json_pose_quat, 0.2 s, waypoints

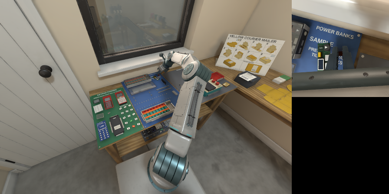R 729 -292 33, 48 22 -85, 42 -91 1, 9. Base. Camera -1 120 586, 64 -25 -72, -37 -93 0
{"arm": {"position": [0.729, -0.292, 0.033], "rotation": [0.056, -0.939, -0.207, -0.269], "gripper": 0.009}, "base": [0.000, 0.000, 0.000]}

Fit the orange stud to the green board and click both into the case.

{"arm": {"position": [0.720, -0.289, 0.050], "rotation": [0.055, -0.940, -0.203, -0.269], "gripper": 0.000}}
